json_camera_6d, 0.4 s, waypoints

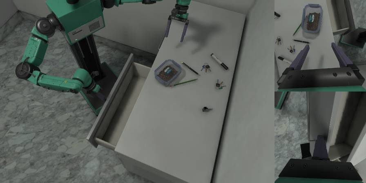R -191 52 1130, 40 55 73, 84 11 -54, 0. L 210 -307 1089, -12 78 61, -87 -38 32, 80. Camera 1208, 0 -45 -89
{"right": {"position": [-0.191, 0.052, 1.130], "rotation": [0.378, -0.825, 0.419, 0.837, 0.111, -0.537], "gripper": 0.000}, "left": {"position": [0.210, -0.307, 1.089], "rotation": [-0.484, 0.495, -0.721, -0.867, -0.381, 0.320], "gripper": 0.080}}

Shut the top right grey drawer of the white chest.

{"right": {"position": [-0.085, 0.092, 1.110], "rotation": [0.382, -0.823, 0.420, 0.806, 0.074, -0.587], "gripper": 0.000}, "left": {"position": [0.210, -0.306, 1.089], "rotation": [-0.485, 0.495, -0.721, -0.867, -0.381, 0.321], "gripper": 0.080}}
